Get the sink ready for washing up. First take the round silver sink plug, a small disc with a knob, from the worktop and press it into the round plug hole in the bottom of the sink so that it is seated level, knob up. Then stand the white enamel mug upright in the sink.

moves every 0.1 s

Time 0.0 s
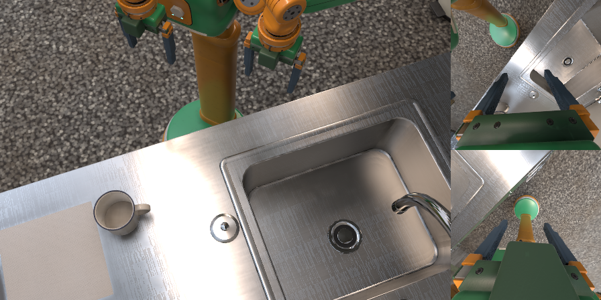C569 R458697378499600500410499543080e411644392 L519694361501600500590499456080e560649387

R499500502 L499500502
R499503502 L499502502
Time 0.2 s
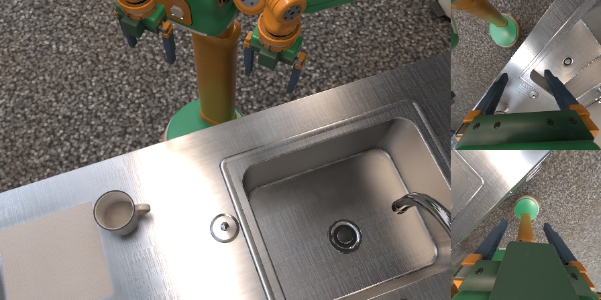C569 R458697378499600500410499543080e411644392 L519694361501600500590499456080e560649387

R500509501e501509500 L499509501e500510500
R500517501e501518500 L500517501e500519500
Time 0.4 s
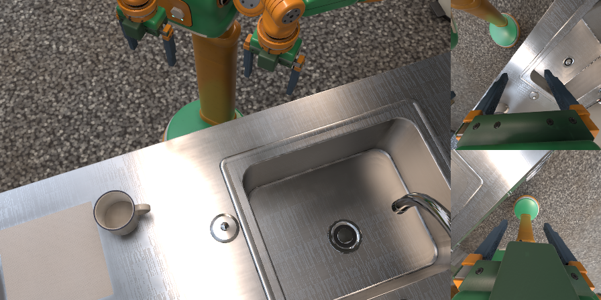C569 R458700378499600500410499544080e411646392 L519697361501600500590499456080e560651386

R499523501e500523499 L500523501e501524500
R499527501e499524498 L499526501e502525499
